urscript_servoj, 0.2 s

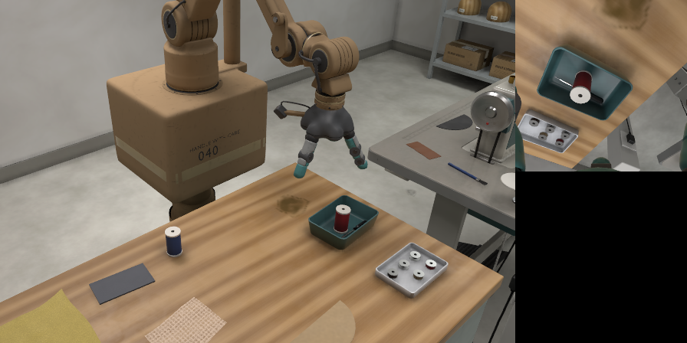R joints 6 36 134 0 90 -100, 586 -58 165, 0 0 -100, -7 100 0, 133, tips 0 -80 120, 69 40 120, -70 40 120. Torso joints 184. Camera 1176 -795 706, -62 58 -53, 67 74 2
servoj([0.1034, 0.6313, 2.3315, -0.0020, 1.5676, -1.7457])
rq_move(0)
set_thumb([0.000, -0.080, 0.120])
set_index([0.069, 0.040, 0.120])
set_middle([-0.070, 0.040, 0.120])
set_torso([0.184])

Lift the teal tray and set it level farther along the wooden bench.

servoj([0.1026, 0.6194, 2.3324, -0.0017, 1.5713, -1.7452])
set_index([0.069, 0.039, 0.120])
set_middle([-0.070, 0.041, 0.120])
